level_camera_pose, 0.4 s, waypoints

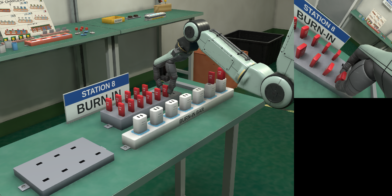R 56 468 1244, 0 100 0, -72 0 69, 9, tips 19 35 149, 21 74 150, 8 52 89, -13 48 79. Camera 540, -1 38 93, 100 3 0
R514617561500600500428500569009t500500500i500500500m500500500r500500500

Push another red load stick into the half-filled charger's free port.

R514616561500600500428500569000t502518495i502484494m500500493r500500494
